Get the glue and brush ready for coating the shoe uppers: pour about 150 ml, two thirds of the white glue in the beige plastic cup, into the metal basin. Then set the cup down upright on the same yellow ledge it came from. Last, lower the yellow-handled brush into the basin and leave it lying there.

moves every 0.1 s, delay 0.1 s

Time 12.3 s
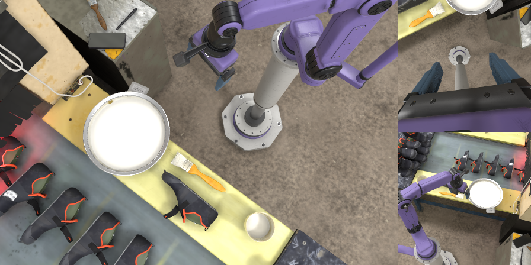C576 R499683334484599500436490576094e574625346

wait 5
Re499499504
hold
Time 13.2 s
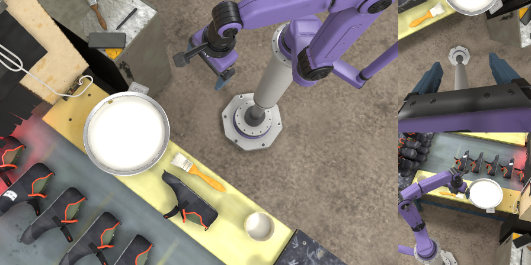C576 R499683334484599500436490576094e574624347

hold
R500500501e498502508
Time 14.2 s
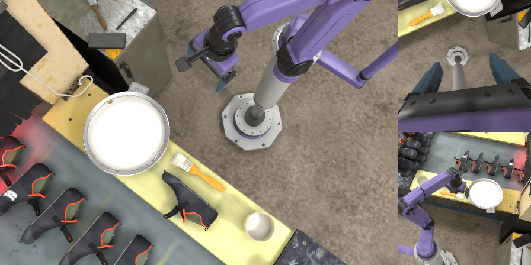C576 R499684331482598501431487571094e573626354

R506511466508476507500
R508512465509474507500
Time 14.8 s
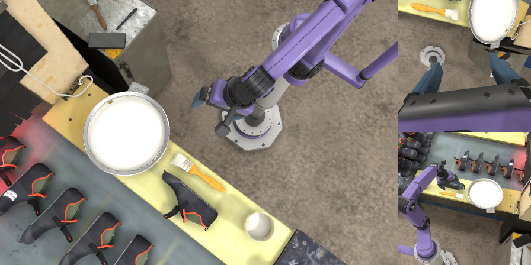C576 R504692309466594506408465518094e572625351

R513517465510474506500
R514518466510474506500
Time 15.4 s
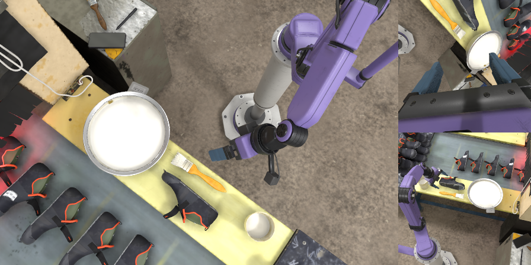C576 R514704286449586502423456453094e570625339

R519523470510474507500
R521524471510474508500
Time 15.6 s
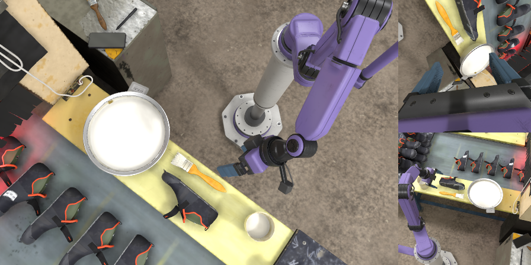C576 R517708281446584499433456440094e570626334

R522525472510474508500
R523526473509474508500
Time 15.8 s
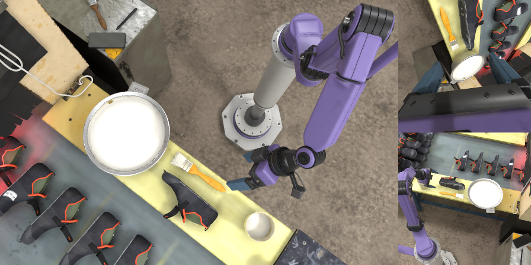C576 R522715273441580493454459421094e571627328

R524527475509474509500
R525527476509474510500
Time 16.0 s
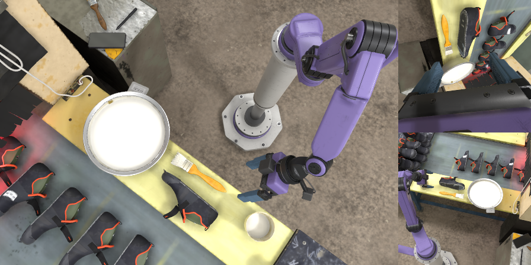C576 R527721267438577487474463411094e572629321

R525527477508475511500
R526528478507475511500
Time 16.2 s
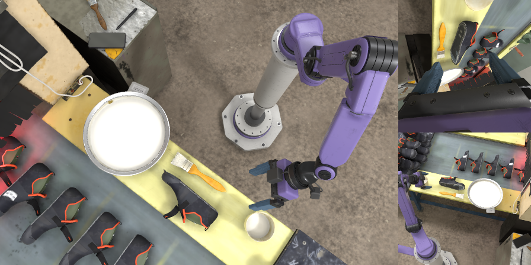C576 R533727261435573479495469405094e575632315

R527528479507475512500
R528528481507475513500
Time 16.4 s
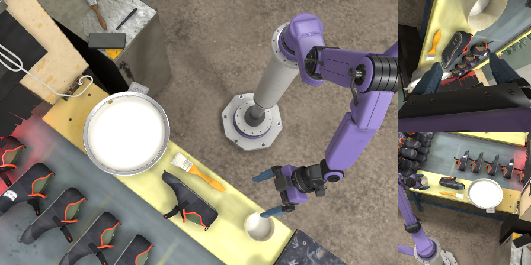C576 R538733256434569471516475405094e578636308

R524524484505478511500e511521473
R516516489503486507500e503515483
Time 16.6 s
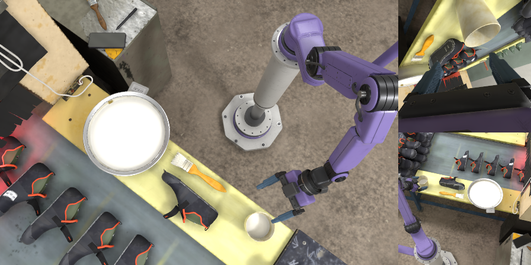C576 R545740252433564462537483408094e582641301

R509510494502492505500e499511491
R507508496502494504500e500509495
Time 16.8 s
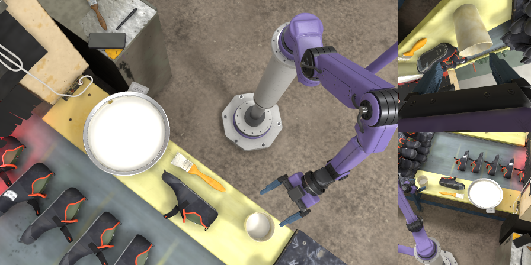C576 R549743249434561455548488413094e583645296

R507507497501494503500e503508496
R508507496501494503500e505508495
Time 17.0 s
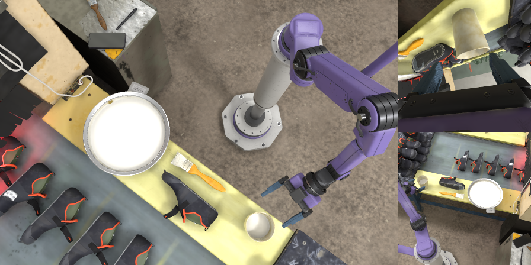C576 R550745249434559453552491415094e583647295

R509509496502493504500e507511494
R512512494502491506500e509514492
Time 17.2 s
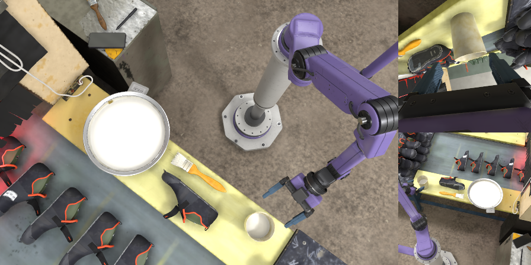C576 R552747248435558451556493418094e584649294

R511511494502491506500
R507506497
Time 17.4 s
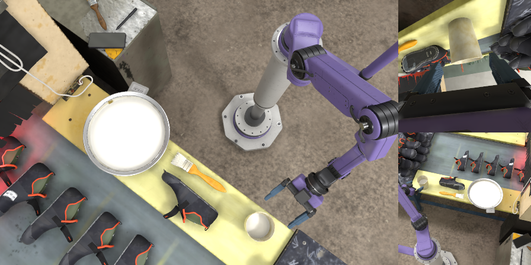C576 R554750246436556447562497422094e586652292

R502502499500499501500
hold
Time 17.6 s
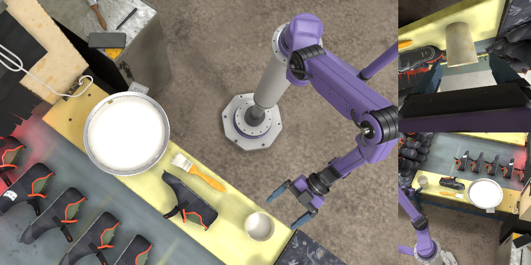C576 R556751246437555445565500424094e587654291

hold
R493504500
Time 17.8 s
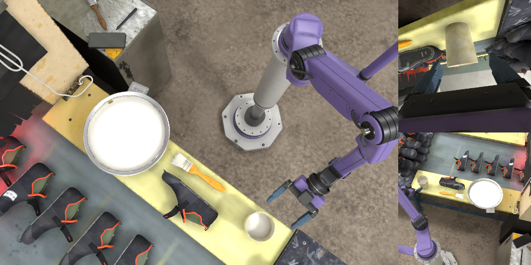C576 R556751245436554445565500424094e588654291

R485509499e485508498
R482511495e481511497
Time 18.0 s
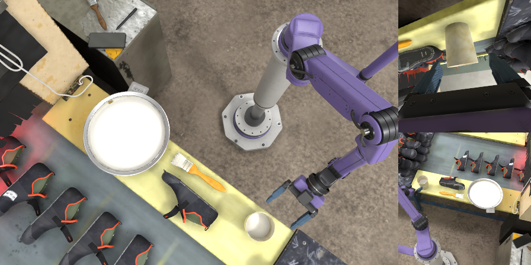C576 R555752245437554445565500424094e587655290

R483512491
R485513489
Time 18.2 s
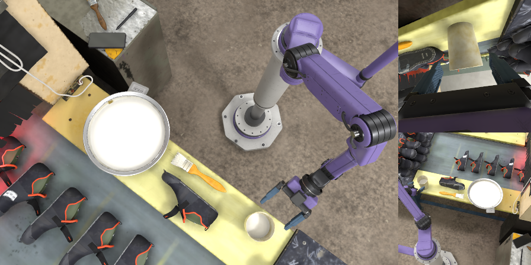C576 R551754244436554445565500424094e583657290

R485513488
R485512488
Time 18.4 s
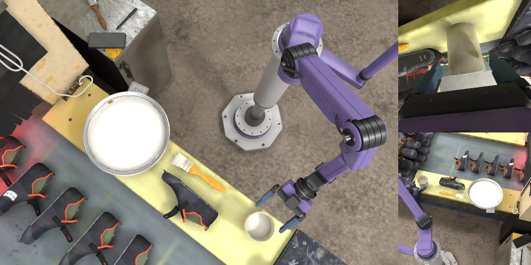C576 R547757242436554445565500424094e580660288

R485512488
R487511489
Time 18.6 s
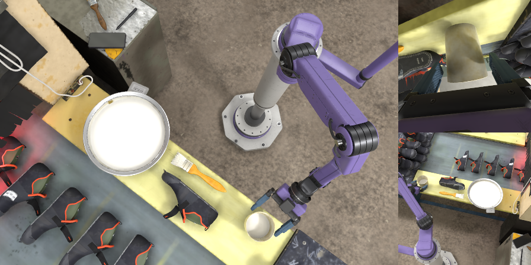C576 R544760239436554445565500424094e577663286

R489509490
R491507492
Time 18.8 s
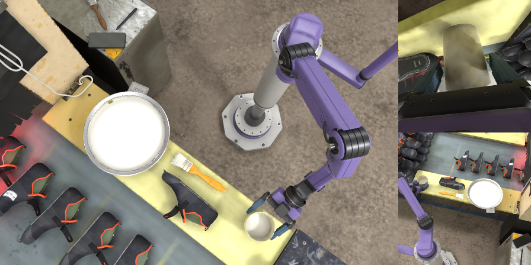C576 R541763237436554445565500424094e574666284

R494506494
hold
